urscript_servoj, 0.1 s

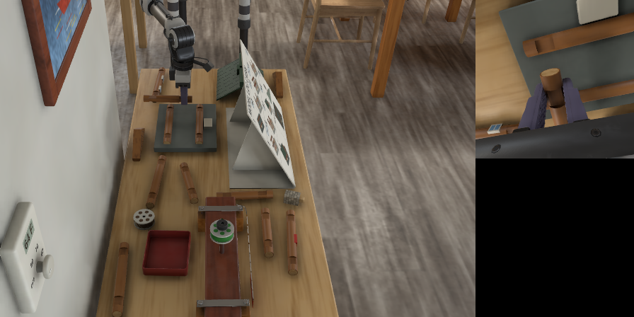R joints 35 84 -92 67 85 -86 -62, 877 -14 73, 0 0 -100, 100 8 0, 23. Torso joints 682. Base. Camera 2453 208 1094, -78 -2 -63, -5 100 3
servoj([0.6073, 1.4689, -1.6041, 1.1634, 1.4907, -1.4973, -1.0877])
rq_move(203)
set_torso([0.682])
set_base([0.000, 0.000, 0.0000])

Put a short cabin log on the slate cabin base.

servoj([0.5819, 1.4521, -1.6054, 1.1718, 1.4751, -1.4904, -1.0613])
rq_move(255)
